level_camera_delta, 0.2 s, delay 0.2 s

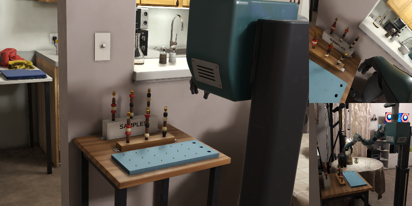R 194 336 1403, -2 100 5, -51 -5 86, 52, tips 15 14 124, 24 80 125, 7 81 125, -10 40 66, -21 39 60. Base. Camera 574, 1 26 96, 100 -5 0

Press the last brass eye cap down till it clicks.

done
